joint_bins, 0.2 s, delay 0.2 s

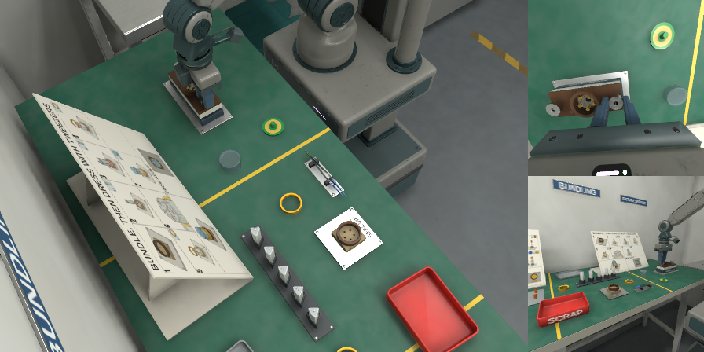R joints 4 5 14 121 -2 54 -166, 434 60 73, 0 0 -100, 5 100 0, 25. Torso joints 345. Camera 697 757 980, -25 -44 -86, -83 56 -5

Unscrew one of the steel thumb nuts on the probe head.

125 128 125 128 128 128 170 93 128
